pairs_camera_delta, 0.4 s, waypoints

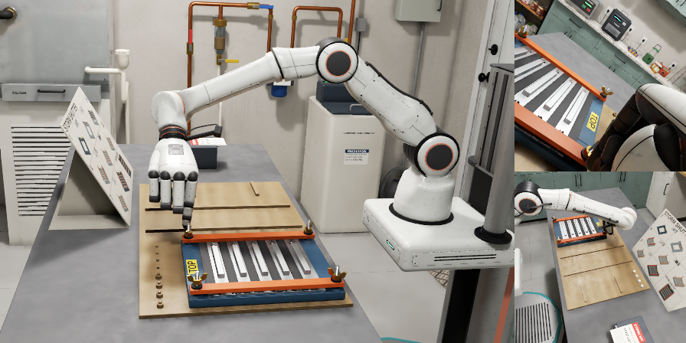R -165 116 1346, -1 99 10, 19 10 -98, 0, tips 30 63 114, 26 59 173, 9 62 106, -14 57 94, -31 55 85. Base. Camera 645, 5 -94 -34

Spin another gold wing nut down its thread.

position x=+27 y=+6 z=-10 rotation rx=+0.3 ry=+0.0 rz=-0.2 thumb thumb_x=+0 thumb_y=+0 thumb_z=+0 index index_x=+0 index_y=+2 index_z=+1 middle middle_x=+0 middle_y=+0 middle_z=+0 ring ring_x=+0 ring_y=+0 ring_z=+0 little little_x=+0 little_y=+0 little_z=+0 | base forward=+0 left=+0 turn_left=+0.0
